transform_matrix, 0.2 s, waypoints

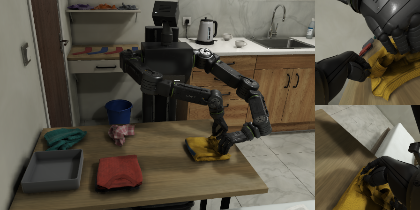R 467 167 802, -2 -38 -93, 5 93 -38, 0, tips 14 40 102, 25 45 105, 3 45 105, -11 40 102, -23 41 92. L 587 161 802, 2 -44 -90, -4 90 -44, 0, tips 11 -42 101, 18 -48 106, 4 -47 106, -11 -40 102, -23 -42 92. Base. Camera 1551 -306 1489, -89 16 -42, 16 99 2
right matrix: -0.999 0.050 -0.017 0.467 0.053 0.925 -0.375 0.167 -0.003 -0.376 -0.927 0.802; gripper: 0.000; thumb: 0.014 0.040 0.102; index: 0.025 0.045 0.105; middle: 0.003 0.045 0.105; ring: -0.011 0.040 0.102; little: -0.023 0.041 0.092
left matrix: -0.999 -0.045 0.022 0.587 -0.050 0.898 -0.438 0.161 0.000 -0.439 -0.899 0.802; gripper: 0.000; thumb: 0.011 -0.042 0.101; index: 0.018 -0.048 0.106; middle: 0.004 -0.047 0.106; ring: -0.011 -0.040 0.102; little: -0.023 -0.042 0.092
base: 0.000 0.000 0.000

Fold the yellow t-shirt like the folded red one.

right matrix: -0.999 0.049 -0.021 0.467 0.053 0.929 -0.365 0.166 0.002 -0.366 -0.931 0.802; thumb: 0.015 0.049 0.097; index: 0.017 0.037 0.102; middle: 0.004 0.041 0.103; ring: -0.011 0.043 0.102; little: -0.023 0.045 0.092
left matrix: -0.999 -0.046 0.020 0.587 -0.050 0.900 -0.433 0.161 0.002 -0.434 -0.901 0.802; thumb: 0.014 -0.048 0.097; index: 0.017 -0.038 0.101; middle: 0.004 -0.042 0.103; ring: -0.011 -0.044 0.102; little: -0.023 -0.045 0.092
